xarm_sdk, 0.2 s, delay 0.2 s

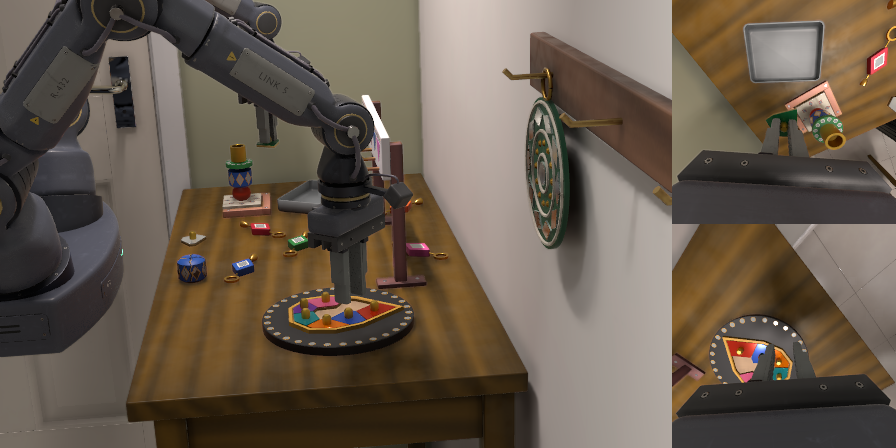R 522 -253 85, 0 0 -100, -63 -78 0, 25. L 419 480 130, 0 0 -100, -59 -81 0, 11. Base. Camera 447 -1550 603, 5 95 -31, 100 -6 -5
right.set_servo_cartesian([522.4, -252.9, 85.4, -179.9, 0.2, -38.7])
right.set_gripper_position(196)
left.set_servo_cartesian([419.3, 480.4, 129.9, -179.8, 0.2, -36.2])
left.set_gripper_position(88)
base.move(0.0, 0.0, 0.0)

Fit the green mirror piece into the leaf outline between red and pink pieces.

right.set_servo_cartesian([522.1, -354.8, 102.5, -179.9, 0.1, -20.8])
left.set_servo_cartesian([437.3, 381.6, 160.6, -180.1, 0.0, -25.1])
left.set_gripper_position(64)
